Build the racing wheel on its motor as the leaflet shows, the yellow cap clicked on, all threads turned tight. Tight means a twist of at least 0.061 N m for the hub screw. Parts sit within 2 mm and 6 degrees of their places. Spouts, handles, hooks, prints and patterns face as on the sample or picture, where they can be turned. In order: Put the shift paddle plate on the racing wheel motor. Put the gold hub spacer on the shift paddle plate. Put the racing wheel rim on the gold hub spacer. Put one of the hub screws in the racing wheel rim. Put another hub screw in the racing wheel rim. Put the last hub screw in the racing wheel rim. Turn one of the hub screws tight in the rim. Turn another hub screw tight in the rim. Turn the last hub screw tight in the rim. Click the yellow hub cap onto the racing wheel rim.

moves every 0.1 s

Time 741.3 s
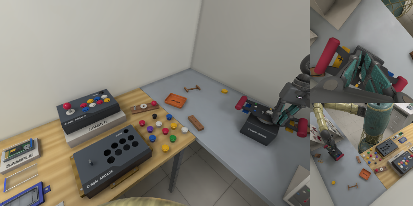C542 R631610349495599489410500544012e676543242

R505500499500460500500
R507499500500451500500
R507499501500449499500e501506503
R507500502500449499500
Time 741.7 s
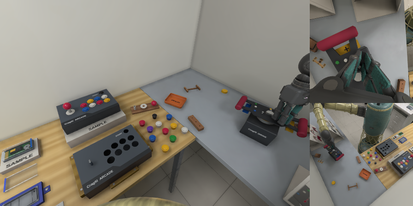C542 R634610349503599488402500478012e676545243

R507500504500450500500
R506499506500450500500
R504500506500454499500
R503500505500463499494
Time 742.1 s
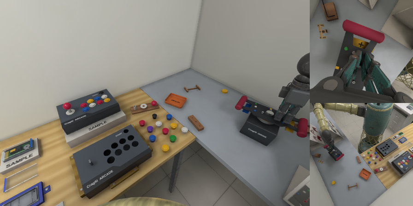C542 R637610351510599493443500418012e676546243

R501499501500485500500
R498499498500510500500e501503500
R496499496500531500500
R494499495500544500500
